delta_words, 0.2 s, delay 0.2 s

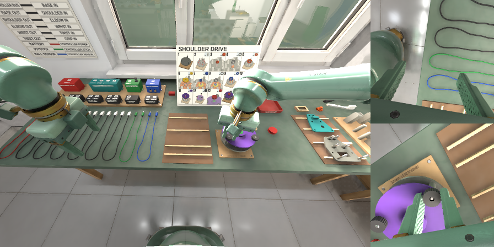R 166 392 257, 0 100 -1, -95 1 32, 25. L -298 322 198, 0 100 0, 9 0 100, 77. Base. Head 0 51. Camera 494, 0 78 63, 100 0 0

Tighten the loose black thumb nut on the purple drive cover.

R left 1 cw 48 tipright 1 close 25 L right 0
